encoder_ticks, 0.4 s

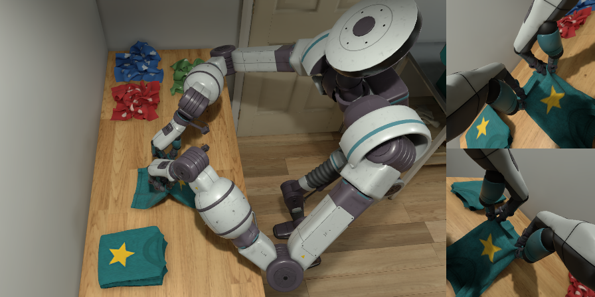R joints 82 41 -55 120 42 -86 49, 691 -83 934, -1 0 -100, 97 25 -1, 0, tips 22 46 154, 30 66 156, 6 66 155. L joints 68 23 -33 113 40 -92 12, 716 33 934, 0 0 -100, -82 58 0, 0, tips 22 -46 154, 32 -65 155, 5 -60 154. Torso joints 425. Base. Camera 710 720 2019, -17 -59 -79, -98 20 5
2979,2518,1418,3415,2525,1065,2601,0,22,46,154,30,66,156,6,66,155,2821,2309,1675,3331,2503,998,2186,0,22,-46,154,32,-65,155,5,-60,154,425,0,0,2048

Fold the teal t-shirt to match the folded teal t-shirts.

3032,2506,1438,3420,2576,1013,2602,0,26,84,137,28,38,143,7,55,149,2873,2301,1691,3339,2536,939,2202,0,26,-82,137,29,-40,143,7,-51,148,425,0,0,2048
